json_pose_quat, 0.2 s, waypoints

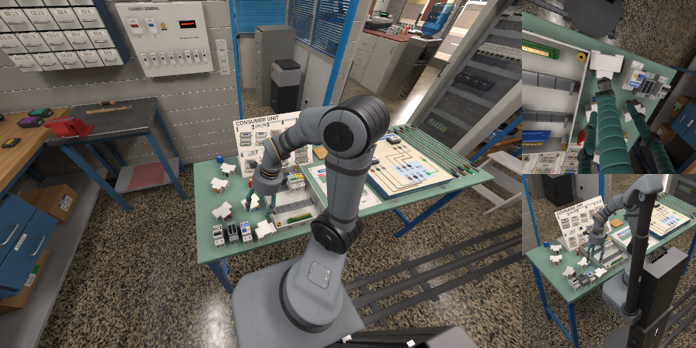R 391 34 111, 1 18 -98, -85 52 8, 77. Base. Camera 16 145 734, 65 -21 -73, -30 -95 0
{"arm": {"position": [0.391, 0.034, 0.111], "rotation": [0.051, -0.486, 0.869, 0.077], "gripper": 0.077}, "base": [0.000, 0.000, 0.000]}

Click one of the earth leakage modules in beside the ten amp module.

{"arm": {"position": [0.361, 0.080, 0.111], "rotation": [0.060, -0.485, 0.867, 0.098]}}
